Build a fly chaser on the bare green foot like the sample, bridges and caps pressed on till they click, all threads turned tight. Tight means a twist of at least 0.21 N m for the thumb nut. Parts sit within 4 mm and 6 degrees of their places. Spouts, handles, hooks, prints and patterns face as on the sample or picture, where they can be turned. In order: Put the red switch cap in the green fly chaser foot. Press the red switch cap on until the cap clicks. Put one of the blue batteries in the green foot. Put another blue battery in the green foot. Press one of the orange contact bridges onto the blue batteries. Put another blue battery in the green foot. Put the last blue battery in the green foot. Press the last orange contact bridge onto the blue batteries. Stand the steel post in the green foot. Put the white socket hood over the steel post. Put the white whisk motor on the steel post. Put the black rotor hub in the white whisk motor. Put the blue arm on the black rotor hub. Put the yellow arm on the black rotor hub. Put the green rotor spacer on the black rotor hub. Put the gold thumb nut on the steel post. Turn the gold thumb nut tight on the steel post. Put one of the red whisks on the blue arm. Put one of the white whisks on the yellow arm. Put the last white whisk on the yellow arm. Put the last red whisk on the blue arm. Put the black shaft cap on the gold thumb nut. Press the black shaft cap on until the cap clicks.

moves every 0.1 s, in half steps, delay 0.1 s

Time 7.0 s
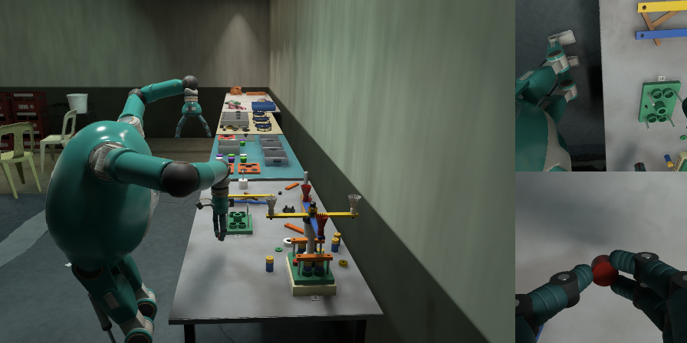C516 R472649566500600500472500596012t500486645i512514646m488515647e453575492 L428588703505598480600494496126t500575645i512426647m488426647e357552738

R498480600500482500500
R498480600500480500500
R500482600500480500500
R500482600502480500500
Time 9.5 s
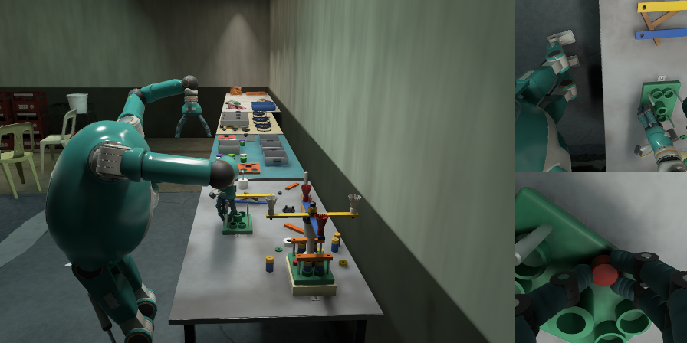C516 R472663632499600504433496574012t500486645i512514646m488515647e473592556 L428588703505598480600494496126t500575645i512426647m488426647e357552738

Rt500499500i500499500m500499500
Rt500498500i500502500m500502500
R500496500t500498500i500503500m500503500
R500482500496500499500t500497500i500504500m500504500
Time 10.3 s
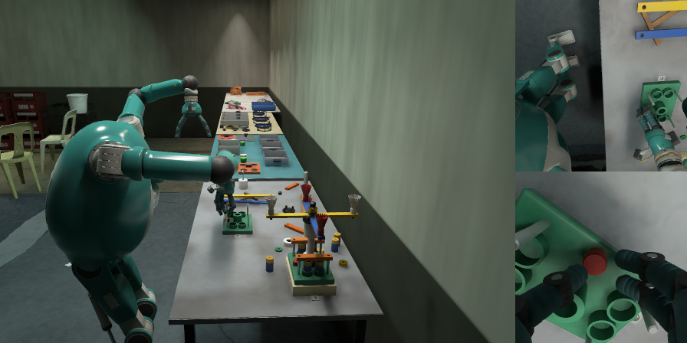C516 R470658634500600500433500574022t500480645i512519647m488520647e473589559 L428588703505598480600494496126t500575645i512426647m488426647e357552738

R494512509
R498518500
R500520498
R500522500
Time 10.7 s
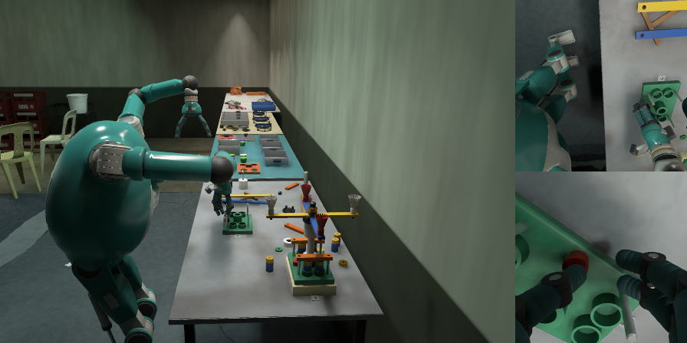C516 R468660637501600500433500574023t500480645i512520647m488520647e472590563 L428588703505598480600494496126t500575645i512426647m488426647e357552738

R500526500
R498528500t500498502
R498522500
R498498500t500497503
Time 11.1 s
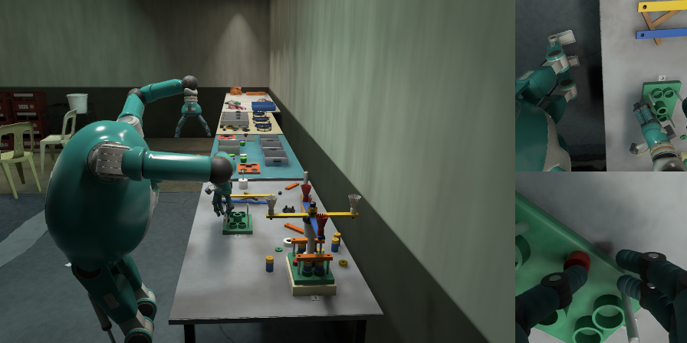C516 R468661636502600499433502574022t500480644i512520647m488520647e472590563 L428589703505598480600494496126t500575645i512426647m488426647e357552738

R498474500
R500472500
hold
Rt500501499
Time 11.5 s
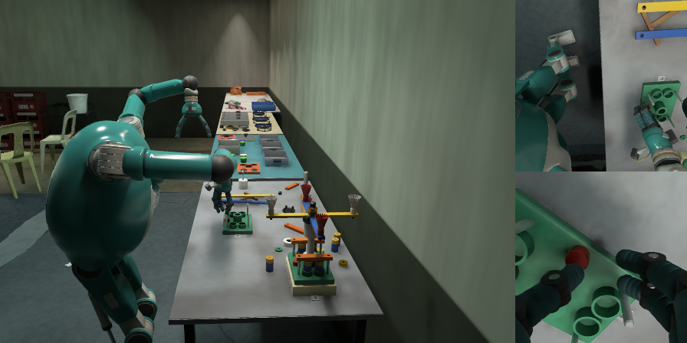C516 R468657637500600500433500574025t500478647i512520647m488520647e472589563 L428588703505598480600494496126t500575645i512426647m488426647e357552738

R500500500
R500498500
R500486498
R501472494
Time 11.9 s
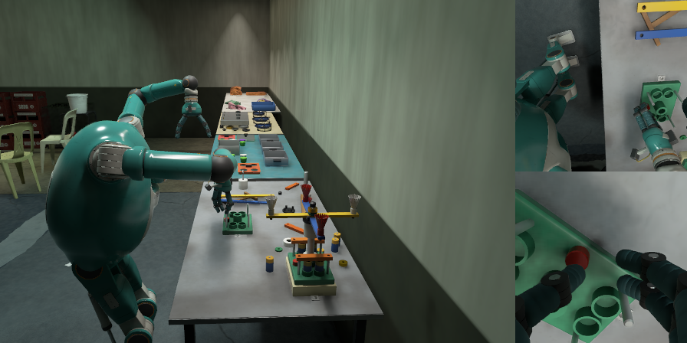C516 R468656636500600500433500574024t500479646i512520647m488520647e472589562 L428588703505598480600494496126t500575645i512426647m488426647e357552738

R509456474
R519448450
R525452428e509464429
R529462417e505468420
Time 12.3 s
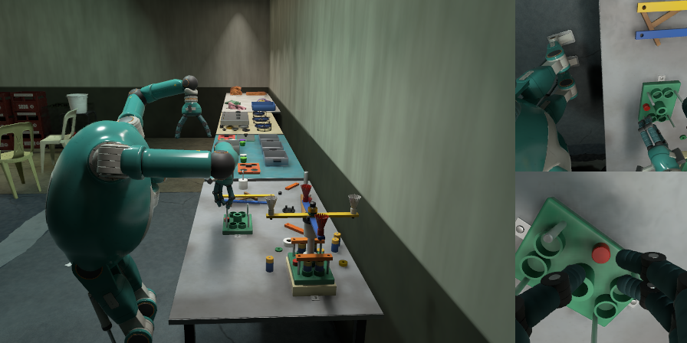C516 R471646629500600500433500574024t500479646i512520647m488520647e474584556 L428588703505598480600494496126t500575645i512426647m488426647e357552738

R531470413e500476414
R530478411
R531484413
R530494419
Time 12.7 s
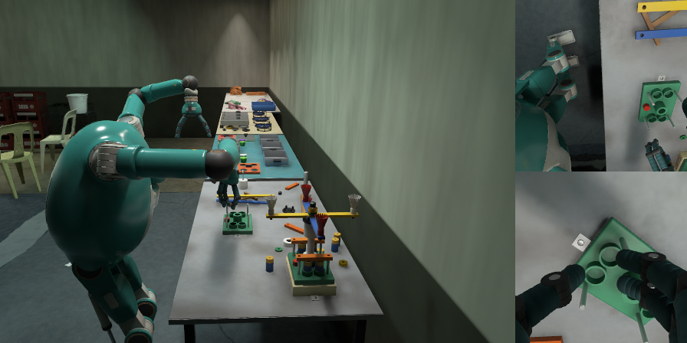C516 R477640609500600501433500574024t500479646i512520647m488520647e474578537 L428589703505598480600494496126t500575645i512426647m488426647e357552738

R520506443
R511516470
R504514489498500500500
R502506498
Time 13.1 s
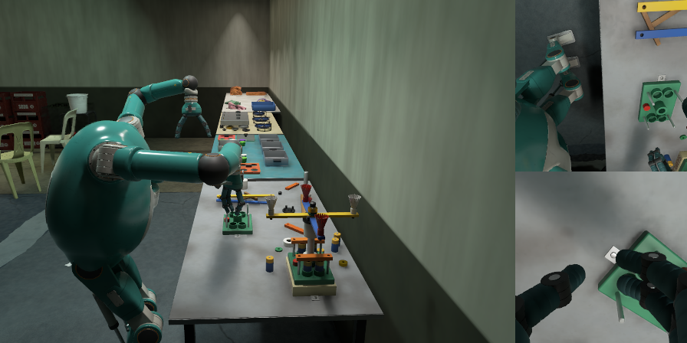C516 R481642599500600500433500574024t500479646i512520647m488520647e471578525 L428588703505598480600494496126t500575645i512426647m488426647e357552738

hold
hold
hold
B502503502
B506509505
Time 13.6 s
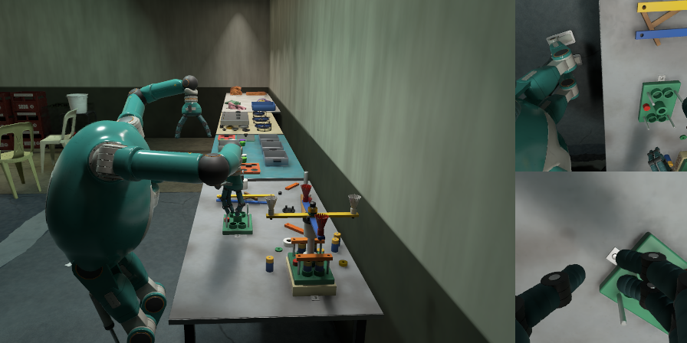C516 R481642599500600500433500574024t500479646i512520647m488520647e471578525 L428588703505598480600494496126t500575645i512426647m488426647e357552738

B511515509
B515520512
B518525515
B521530518
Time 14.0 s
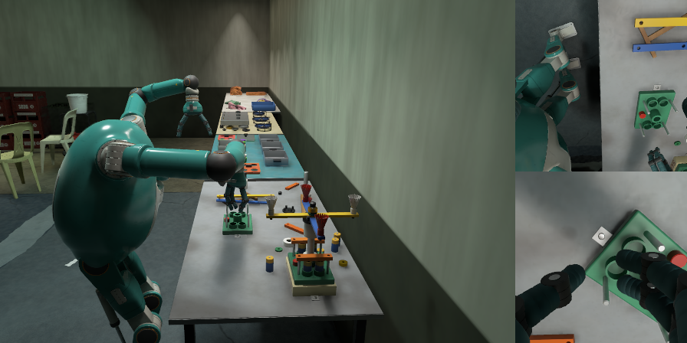C516 R485642610500600500430500572024t500479646i512520647m488520647e476578534 L428588713505598480600494499126t500575645i512426647m488426647e357552744

B523533520
B524535521
B525535521
B525535521
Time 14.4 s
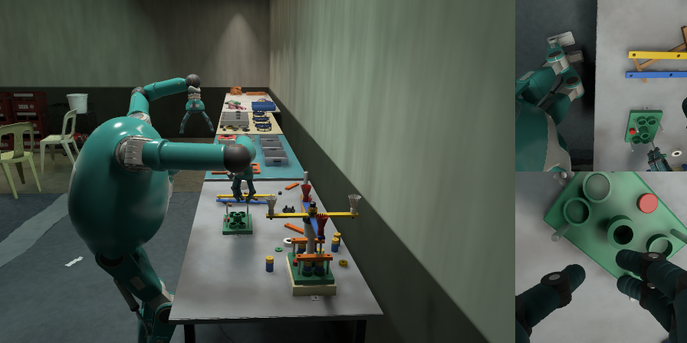C516 R491642634500600500426500567024t500479646i512520647m488520647e486578556 L428589733507598480600494505126t500575645i512426647m488426647e355552759

B523533520
B521531518
B519527517
B516523514
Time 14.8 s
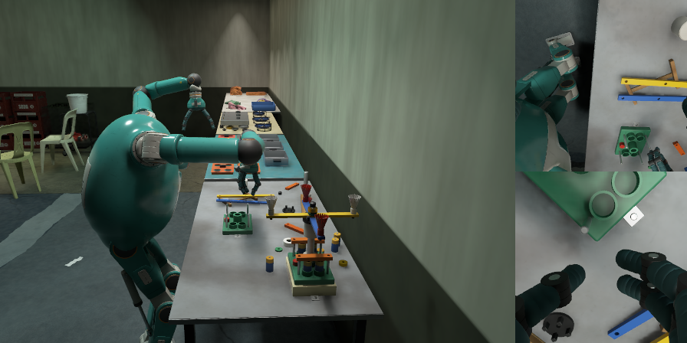C516 R495642657500600500422500563024t500479646i512520647m488520647e496578580 L427589753508598481599494511126t500575645i512426647m488426647e352552774

B513518511
B509512507
B505506504
hold
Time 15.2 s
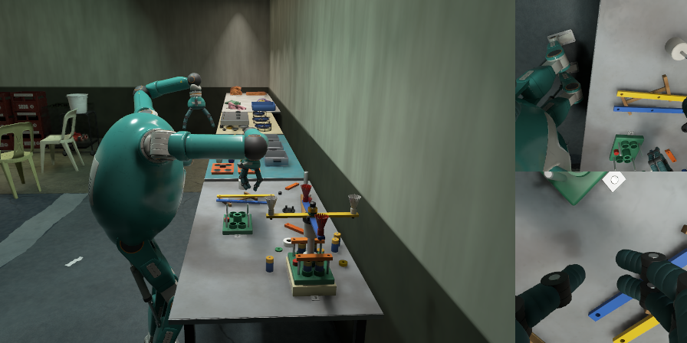C516 R497642669500600500420500561024t500479646i512520647m488520647e500578594 L426589763508598481599494514126t500575645i512426647m488426647e350552783

hold
hold
hold
hold
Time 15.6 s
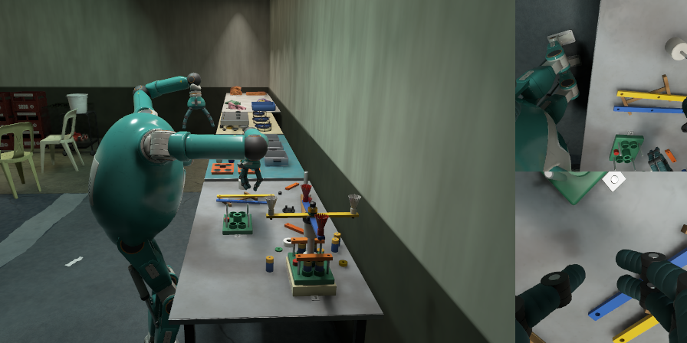C516 R497642669500600500420500560024t500479646i512520647m488520647e501578595 L426588762508598481599494514126t500575645i512426647m488426647e350552783

hold
hold
R502484498t500495500i500505500m500505500
R506470491500502500500t500490500i500511500m500510500
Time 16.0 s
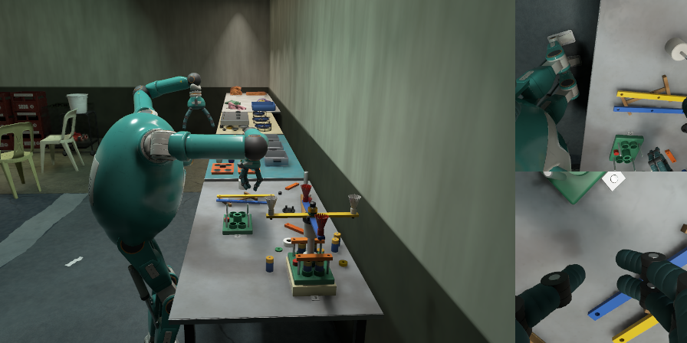C516 R497642669500600500420500560024t500479646i512520647m488520647e501578595 L426589762508598481599494514126t500575645i512426647m488426647e350552783

R522468465502512498500m500510500
R538474442504522497500
R541484437504530497500
R539496446503534495500t500499500
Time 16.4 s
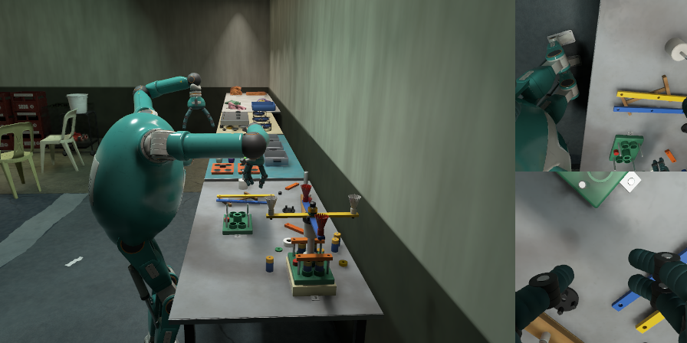C516 R503635660502600502428500569044t500469646i512530647m488530647e499575587 L426588762508598481599494514126t500575645i512426647m488426647e350552784

R536504453505534495500
R537504457505534493500
R537506457503536493500
R535506457503536493500
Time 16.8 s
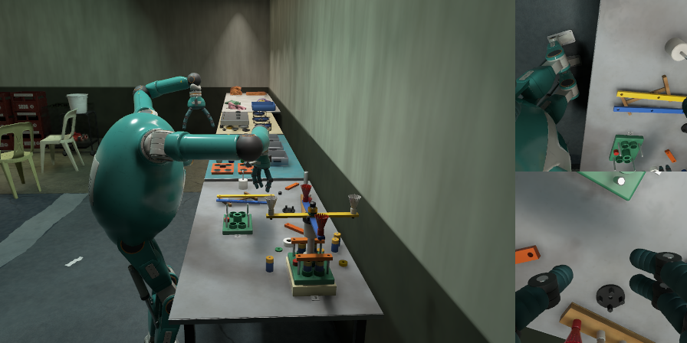C516 R511636650507600504449500586045t500469646i512531647m488531647e496574575 L426589762508598481599494514126t500575645i512426647m488426647e350552784

R537508457503536493500
R537508457501536494500e486490470
R537508459501536494500
R537506461503534493500
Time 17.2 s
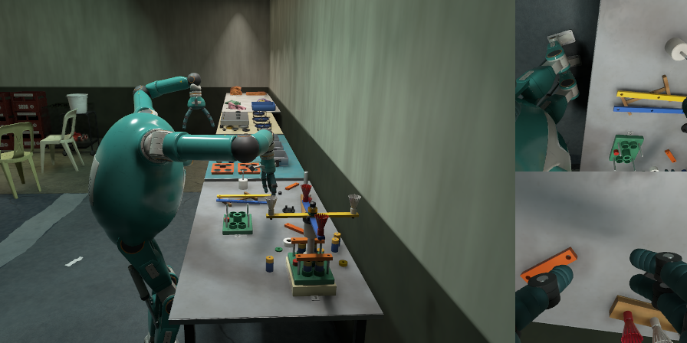C516 R519637640512599502474501597045t500469646i512531647m488531647e493573568 L426589762508598481599494514126t500575645i512426647m488426647e350552784

R537508459501536494500
R537508457499536492500
R537508459499534492500
R537506459501534492500
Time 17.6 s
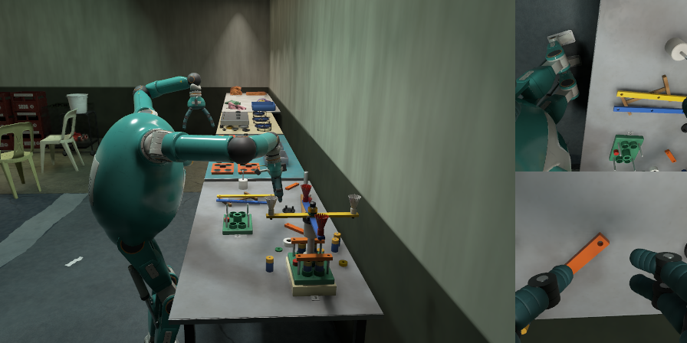C516 R527639631518598498501501600045t500469646i512531647m488531647e491573563 L426589762508598481599494514126t500575645i512426647m488426647e350552784

R535508459499536494500
R537508457499536494500
R537508457499536492500
R535508457497536492500
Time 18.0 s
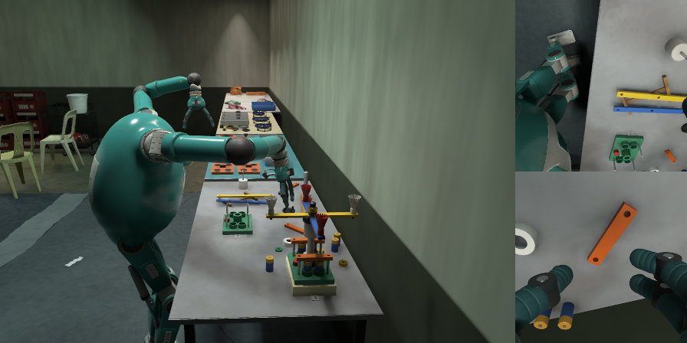C516 R535641621521597493528501596045t500469646i512531647m488531647e489573560 L426589762508598481599494514126t500575645i512426647m488426647e350552784

R535508457497536494500
R535508459497534494500
R535506457495534493500
R533508457495534495500e503498504
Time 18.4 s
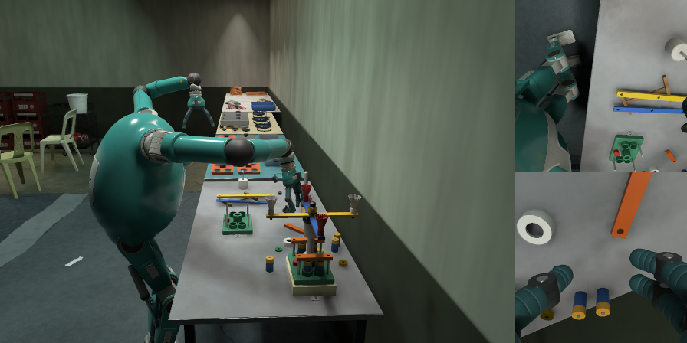C516 R543642611523596484553502585045t500469646i512531647m488531647e489574559 L426589762508598481599494514126t500575645i512426647m488426647e350552784

R532508455495536495500
R532506453495536495500
R530506454495534495500
R528510452495536495500
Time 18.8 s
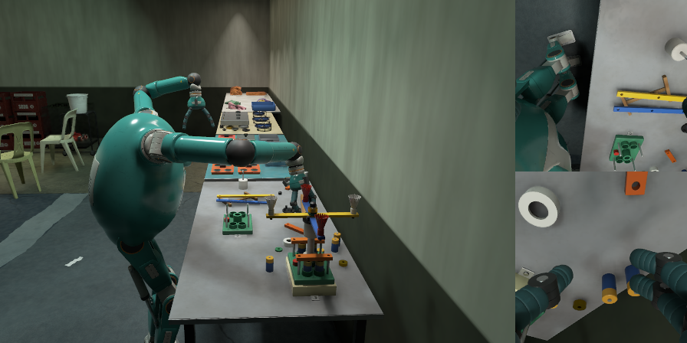C516 R550644601521594474574502568045t500469646i512531647m488531647e489574560 L426588762508598481599494514126t500575645i512426647m488426647e350552784

R528510452495536495500
R525508451493534497500
R523508451493534497500
R523508449493536497500
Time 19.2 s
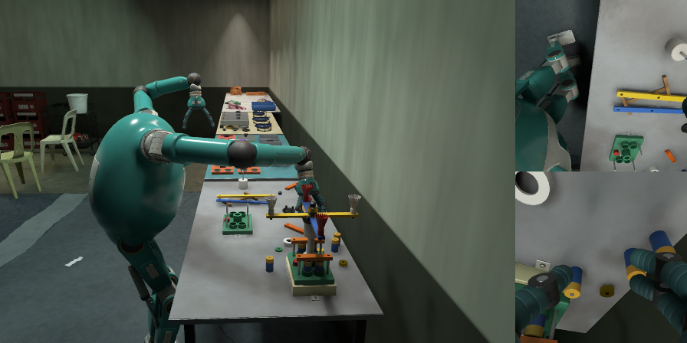C516 R555646589515593465589503546045t500469646i512531647m488531647e491577562 L426589762508598481599494514126t500575645i512426647m488426647e350552784

R521510447493536497500
R519510448493534497500
R514512446492534499500
R512514443492536499500
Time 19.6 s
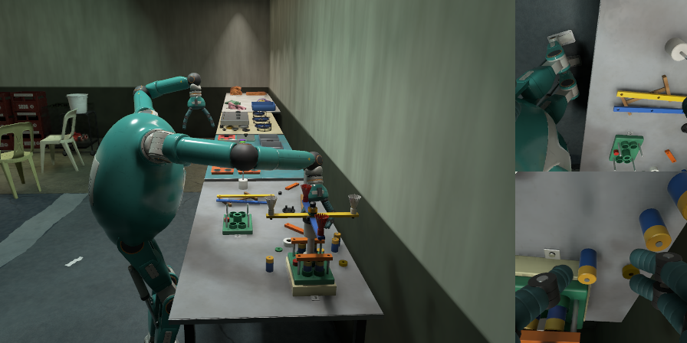C516 R559648578506590458598503520045t500469646i512531647m488531647e492579565 L426589762508598481599494514126t500575645i512426647m488426647e350552784

R506520434494534499500
R501524427494528499500e498510502
R495524442496516499500
R491522465498506498500
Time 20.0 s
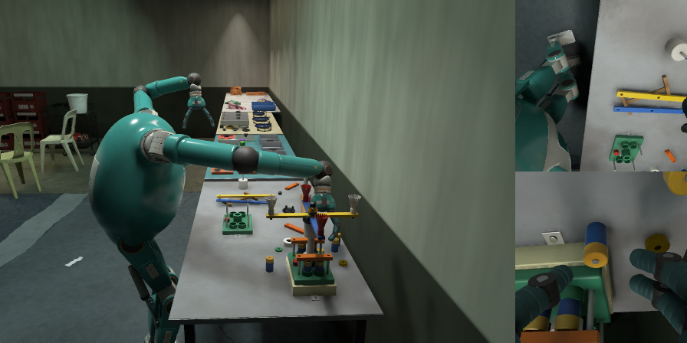C516 R560652563496588453600503497045t500469646i512531647m488531647e493583568 L426588762508598481599494514126t500575645i512426647m488426647e350552784

R493516485500502500500
R499504496
hold
hold
R498508502t500504500i500496500m500495500
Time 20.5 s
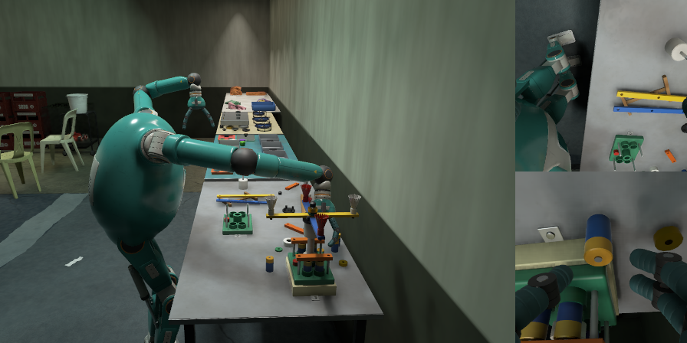C516 R559655560495588453600503495045t500469646i512531647m488531647e493584566 L426589762508598481599494514126t500575645i512426647m488426647e350552784

R496518503t500505500i500495500
R496526499t500505500i500495500m500494500
R495530495t500505500i500495500m500494500
R497526494t500505500i500495500m500494500
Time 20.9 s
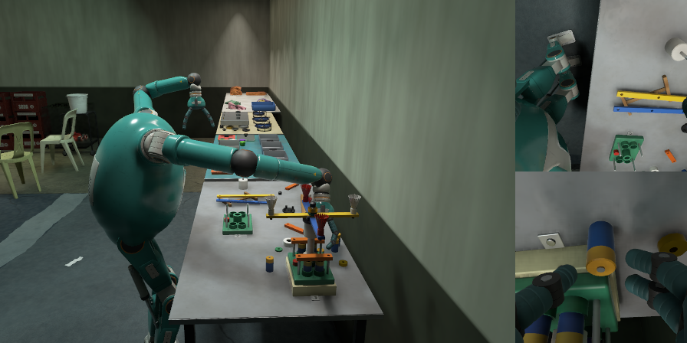C516 R558658560495588453600503495036t500473646i512527647m488526647e492585566 L426589762508598481599494514126t500575645i512426647m488426647e350552784

R499518494t500505500i500495500m500494500
R501508496t500505500i500495500m500494500
Rt500505500i500495500m500494500
Rt500505500i500495500m500494500
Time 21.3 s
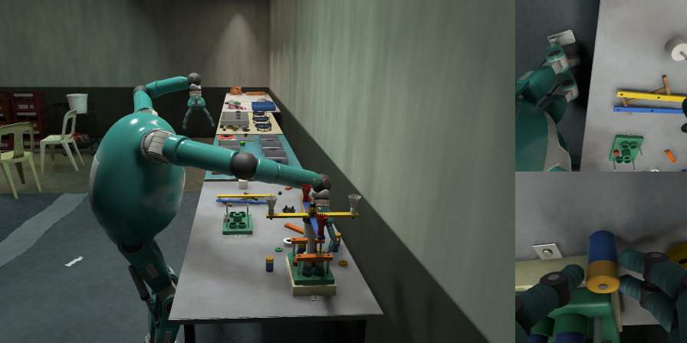C516 R558662559495588453600503495025t500478646i512521647m488520647e492587566 L426589762508598481599494514126t500575645i512426647m488426647e350552784

Rt500501500i500495500m500499500
Rt500502499i500499499m500498499
Rt500511495i500493497m500491496
R500498500t500522490i500486494m500483493
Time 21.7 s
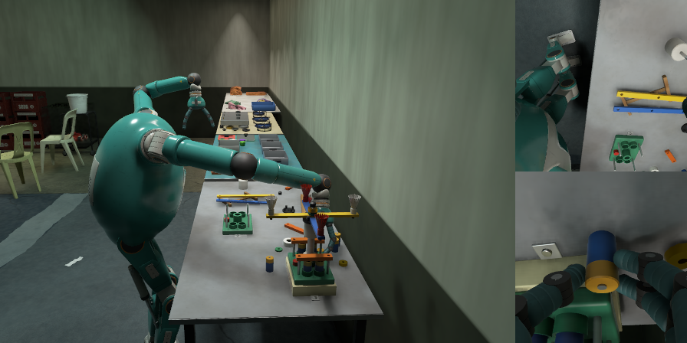C516 R558662559495588453600503495021t500480646i512518647m488518647e492587566 L426589762508598481599494514126t500575645i512426647m488426647e350552784

R501486506t500527487i500480492m500478491
R501472516
R494460544500506500500
R482456568500514500500
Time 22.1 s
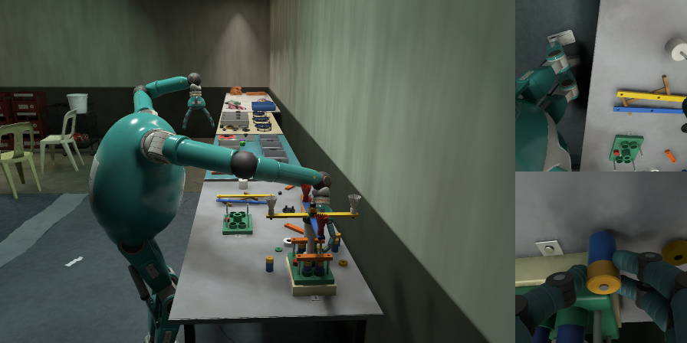C516 R558659560496588453600503495017t500483645i512517646m488517646e492586566 L426588762508598481599494514126t500575645i512426647m488426647e350552784

R469458583500520500500
R454462580498524500500e506480513
R442466574500526502500e503480504
R433470567500526502500e499484496
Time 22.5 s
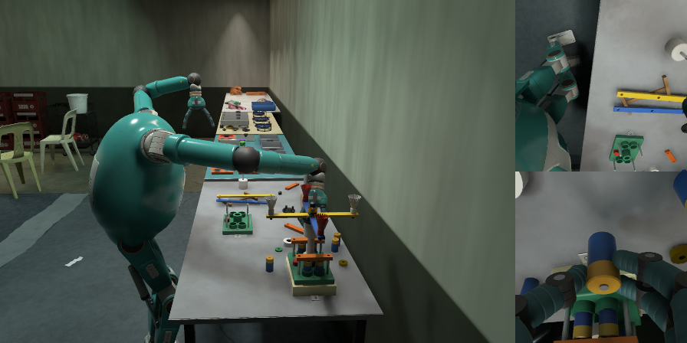C516 R551650577489588454598502482016t500483645i512517646m488516647e494582569 L426589762508598481599494514126t500575645i512426647m488426647e350552784

R424476561500526502500e496488489
R419474558500528500500e493484485
R416476550500528500500e491474485
R413476545500526502500e491472485
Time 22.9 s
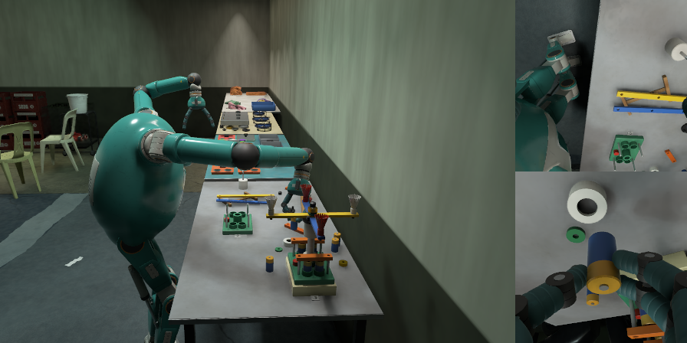C516 R535644591481588457593502463016t500483645i512517646m488516647e493578566 L426589762508598481599494514126t500575645i512426647m488426647e350552784

R410474541500528502500e489466484
R408478540500528502500e491472485
R410476539500528500500e489478484
R407480538500528502500
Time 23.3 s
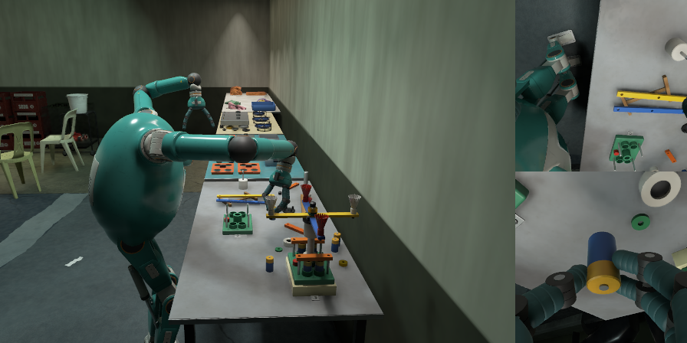C516 R516639601473588461583502445016t500483645i512517646m488516647e491572563 L426589762508598481599494514126t500575645i512426647m488426647e350552784

R408480540502528502500
R408488540502526502500
R410502541500526502500
R414518542500528502500
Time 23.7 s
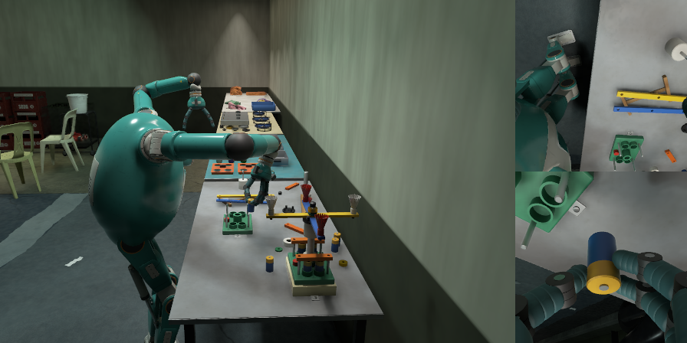C516 R495635610466588468571502429016t500483645i512517646m488516647e489569560 L426589762508598481599494514126t500575645i512426647m488426647e350552784

R432546537500524502500
R453564529500518500500
R475560517
R491542508502504502500
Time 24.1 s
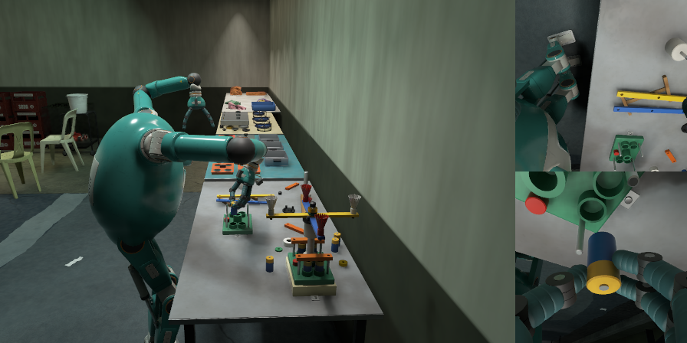C516 R480644618461588474558502418016t500483645i512517646m488516647e490574562 L426589762508598481599494514126t500575645i512426647m488426647e350552784

R498522502
hold
hold
hold
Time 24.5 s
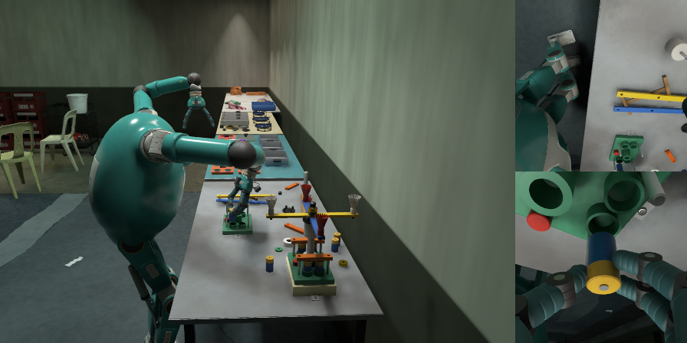C516 R479649619459588475556503417016t500483645i512517646m488516647e491577563 L426588762508598481599494514126t500575645i512426647m488426647e350552783

R502504502501500494500
R503508504500498490500
R501510504501498492500
R500510502501500494500
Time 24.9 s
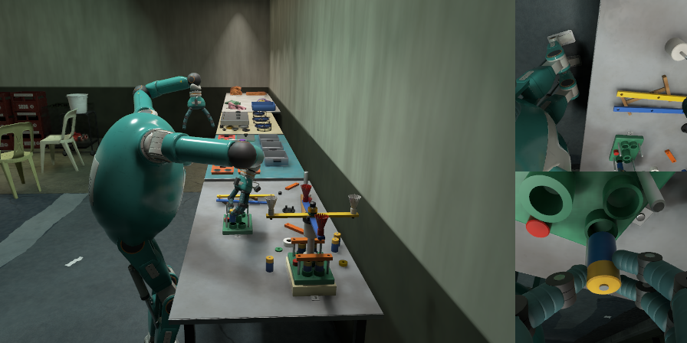C516 R479651619464590475557500418016t500483645i512517646m488516647e491577563 L426588762508598481599494514126t500575645i512426647m488426647e350552784

R500516500
R500522500
R500526500e503506508
R500524500
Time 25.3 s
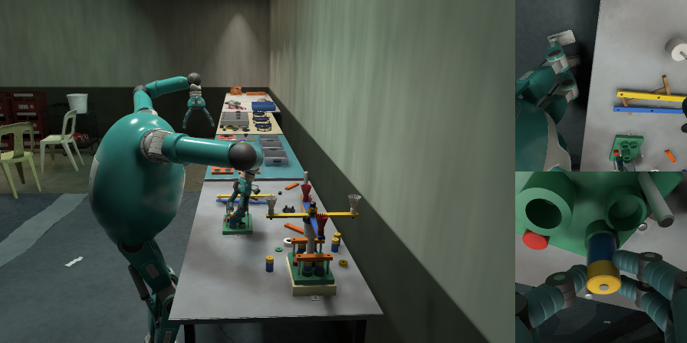C516 R479656619465590475557499418016t500483645i512517646m488516647e491579564 L426589762508598481599494514126t500575645i512426647m488426647e350552783

R502514502
R500506500
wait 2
Rt500513495i500490497m500489496
Rt500499500i500499500m500499500
Rt500498500i500501500m500501500
R500498500t500498500i500503500m500503500
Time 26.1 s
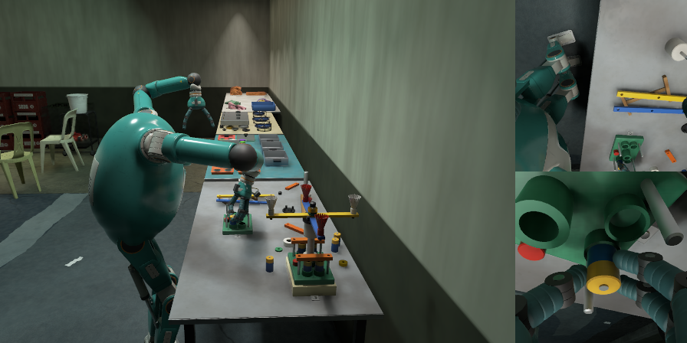C516 R480657619465591475557499418019t500481645i512517646m488517647e491580564 L426589762508598481599494514126t500575645i512426647m488426647e350552783

R500486500t500497500i500504500m500504500
R501468496500498500500t500492500i500508500m500509500
R509454480502490498500t500488500i500511500m500512500
R515448463502482498500t500491500m500509499
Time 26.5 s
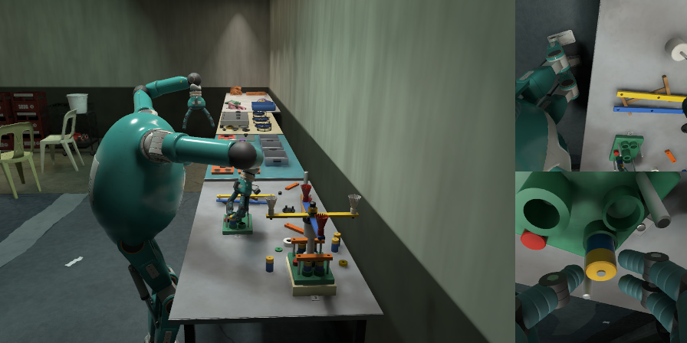C516 R480653619466591475558499419030t500476645i512523646m488523647e491578563 L426589762508598481599494514126t500575645i512426647m488426647e350552784

R518462454504474497500
R518482454504468497500m500502500
R518494456504466499500
R521496458506466499500
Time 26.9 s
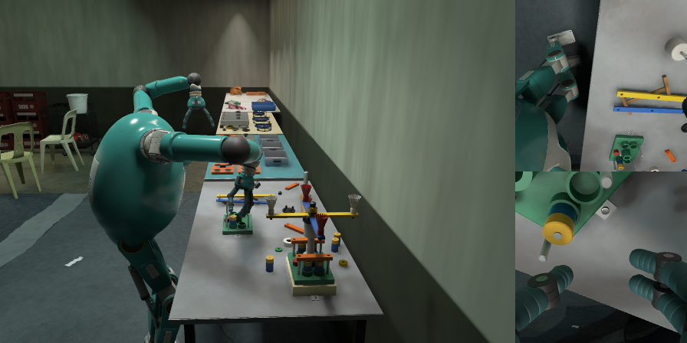C516 R484646609474592471574500433044t500469645i512530646m488531646e486572556 L426589762508598481599494514126t500575645i512426647m488426647e350552783

R519498458506466499500
R519500458506466497500
R519500458506466497500
R519500458506464499500
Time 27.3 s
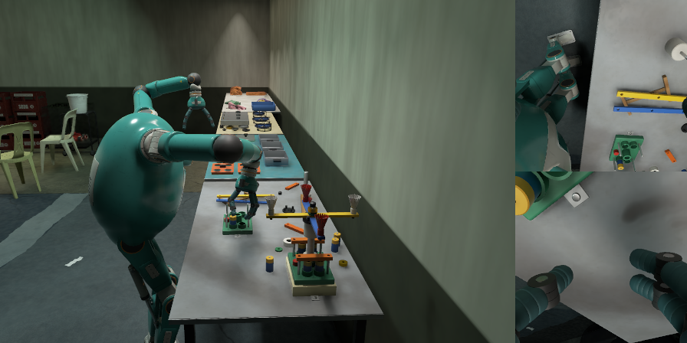C516 R488646599483594470589502454045t500469645i512530646m488531647e480569549 L426589762508598481599494514126t500575645i512426647m488426647e350552783

R519502458506464501500
R517504458506466501500
R517504458506466501500
R518502456506464501500
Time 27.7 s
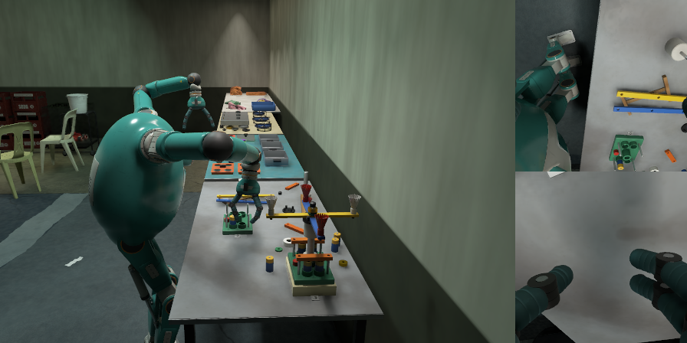C516 R492646590490595471598503479045t500469645i512530646m488531647e473565542 L426589762508598481599494514126t500575645i512426647m488426647e350552783

R518502456506464501500
R519502458506466501500
R521502458506466501500
R520504456506466501500
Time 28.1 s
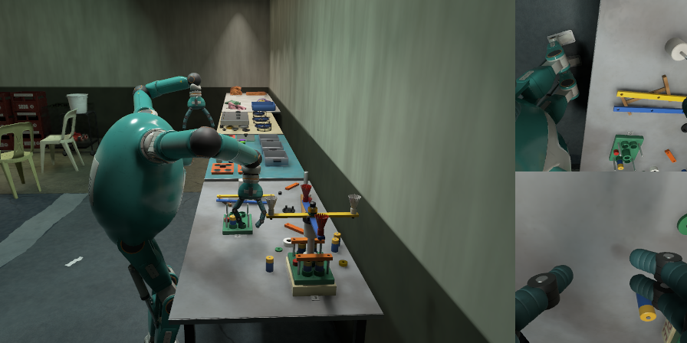C516 R497646580497597474600505506045t500469645i512530646m488531647e465561537 L426589762508598481599494514126t500575645i512426647m488426647e350552783

R518502456505466503500
R519502458505464503500
R519502458505464503500
R519504458505466503500
